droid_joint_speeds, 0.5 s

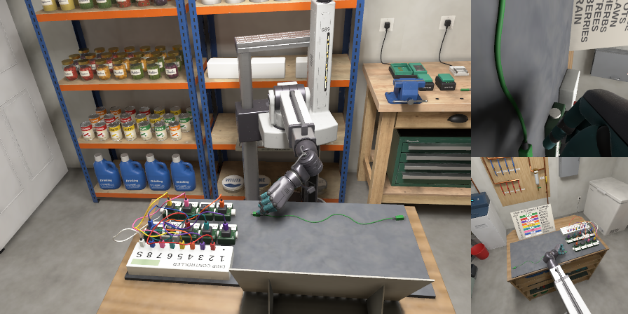R joints 4 90 63 -60 -66 10, 645 -220 45, -27 -77 -57, 94 -33 0, 6, tips 15 30 122, 15 65 123, 6 37 87, -9 32 78, -18 32 70. Torso joints 555. Base. Camera 1678 -335 925, -84 4 -54, 9 99 -7

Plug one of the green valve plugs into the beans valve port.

[0.00, 0.00, 0.001, 0.00, 0.00, 0.00, 0.93, 0.000, 0.000, 0.000, 0.000, 0.000, 0.000, 0.000, 0.000, 0.000, 0.000, 0.000, 0.000, 0.000, 0.000, 0.000, 0.000, 0.000, 0.000, 0.000]
